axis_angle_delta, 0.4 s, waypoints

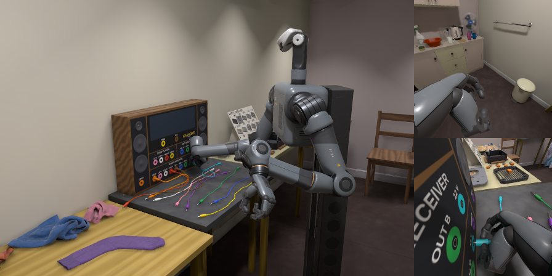R 537 -523 38, 55 -34 -77, -77 -55 -31, 0, tips 14 35 107, 25 56 109, 6 45 63, -14 43 56. L 315 498 210, 50 24 -83, 60 -79 13, 10, tips 17 -27 108, 26 -65 109, 6 -44 75, -13 -40 67. Base. Camera 442 1436 702, 0 -97 -25, -100 0 -1

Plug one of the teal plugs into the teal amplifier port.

right position: 0.4 -0.1 0.4; rotation: -0.24 -0.55 -0.80 1.3; thumb: 0.6 2.0 -1.1; index: -0.2 -1.9 -1.4; middle: 0.0 0.0 0.1; ring: 0.0 0.0 0.0
left position: 0.0 0.0 0.0; gripper: 1.1; thumb: 0.0 0.0 0.0; index: 0.0 0.0 0.0; middle: 0.0 0.0 0.0; ring: 0.0 0.0 0.0
